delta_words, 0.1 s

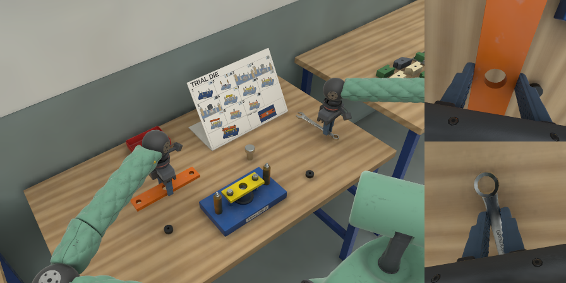R 407 1104 1226, 0 100 0, -74 0 -67, 16. L -234 1048 909, 0 100 0, 57 0 -82, 52. Base. Camera 1147, -4 68 73, 100 7 0

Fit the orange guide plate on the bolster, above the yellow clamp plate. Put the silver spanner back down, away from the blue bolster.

R right 1 down 21 tipaway 0 close 16 L up 4 close 10 B500500500
